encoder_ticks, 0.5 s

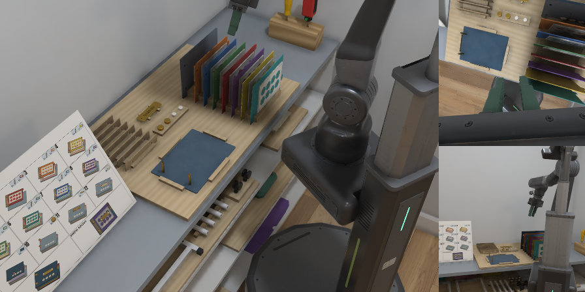R joints -35 2 97 12 71 -16, 356 181 1150, 3 26 -97, 74 -65 -16, 22. Torso joints 474. Base. Camera -764 841 1961, 63 -35 -69, -49 -87 -1
1654,2068,3155,2186,2861,1866,22,474,0,0,2048

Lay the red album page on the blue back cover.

1881,2166,3168,2477,2845,1236,22,474,0,0,2048
